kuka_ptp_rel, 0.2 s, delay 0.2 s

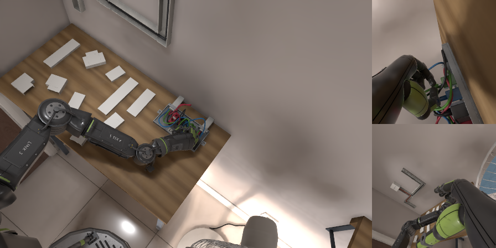R joints -6 69 40 139 -55 41 -109, 306 -169 384, -11 99 -1, 99 11 -1, 96, tips 15 -12 123, 21 106 124, 4 106 125, -13 107 122, -28 104 102. L joints 78 36 -105 88 -11 -49 33, 682 190 54, 79 52 -33, -57 82 -8, 0, tips 16 -38 106, 19 -54 109, 6 -45 62, -10 -43 56, -22 -42 51. Torso joints 397. Base. Camera 321 -88 1043, 33 27 -90, 80 -59 11

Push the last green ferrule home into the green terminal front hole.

L: PTP_REL {A1 -0.47, A2 -0.09, A3 0.06, A4 -0.04, A5 -0.50, A6 -0.18, A7 0.25}
L: SET_thumb({thumb_x 0.0, thumb_y -0.5, thumb_z -1.0})
